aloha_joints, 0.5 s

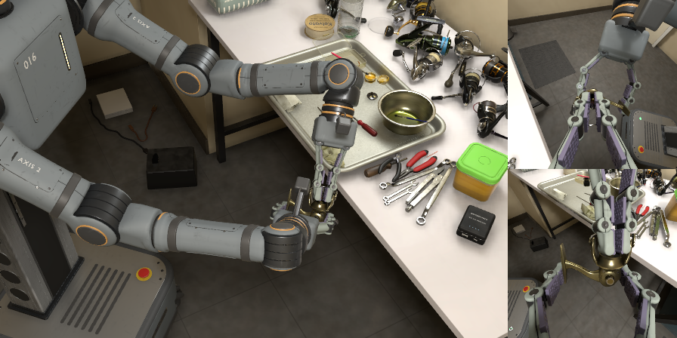R joints 49 -5 49 51 -92 99, 641 15 86, 0 82 -58, 100 -1 -1, 80. L joints 56 -1 50 47 -98 -61, 666 38 136, 5 -73 -68, -95 -23 18, 7. Torso joints 602. Camera 792 -751 1037, -22 65 -73, 95 31 -1
[0.976, -0.023, 0.881, 0.812, -1.703, -1.057, 0.07, 0.861, -0.086, 0.853, 0.896, -1.605, 1.736, 0.76, 0.602]

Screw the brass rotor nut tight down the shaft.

[0.954, -0.026, 0.912, 0.806, -1.689, -0.944, 0.08, 0.861, -0.085, 0.854, 0.896, -1.605, 1.736, 0.70, 0.602]
